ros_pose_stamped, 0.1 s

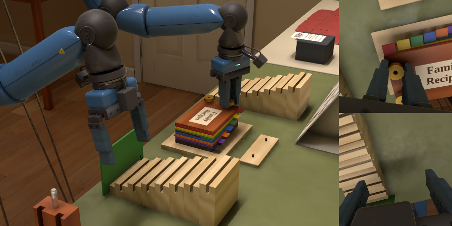R 449 -251 994, 22 -10 -97, -39 -92 0, 94. L 603 172 911, 1 0 -100, -65 -76 -1, 25. Base. Camera 711 -1056 1476, -19 88 -44, 98 21 -1
right_pose: {position: {x: 0.4494, y: -0.2513, z: 0.9936}, orientation: {x: 0.972, y: -0.199, z: 0.120, w: 0.024}}
right_gripper: {position: 0.0940}
left_pose: {position: {x: 0.6031, y: 0.1724, z: 0.9107}, orientation: {x: -0.938, y: 0.348, z: -0.003, w: 0.002}}
left_gripper: {position: 0.0246}
base: {forward: 0.0000, left: 0.0000, turn_left: 0.000}

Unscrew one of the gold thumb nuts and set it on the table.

right_pose: {position: {x: 0.4493, y: -0.2513, z: 0.9937}, orientation: {x: 0.972, y: -0.199, z: 0.120, w: 0.024}}
left_pose: {position: {x: 0.6028, y: 0.1723, z: 0.9103}, orientation: {x: -0.987, y: 0.160, z: 0.002, w: 0.001}}
left_gripper: {position: 0.0386}
base: {forward: 0.0000, left: 0.0000, turn_left: 0.001}
